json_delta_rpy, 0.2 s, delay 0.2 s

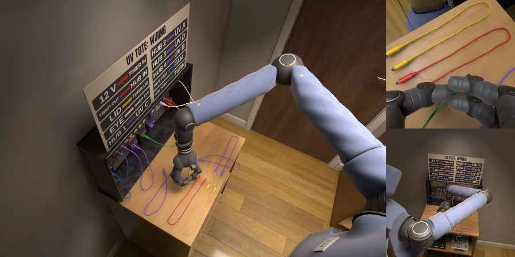R 656 -40 53, -33 17 -93, 33 94 5, 0, tips 0 -9 158, 15 5 158, -15 8 159. Base. Camera 311 341 1132, 41 -45 -79, -68 -73 7

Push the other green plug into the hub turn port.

{"arm": {"position": {"x": 0.3, "y": -0.2, "z": 17.4}, "rotation": {"roll": -0.4, "pitch": -0.5, "yaw": -1.3}}}
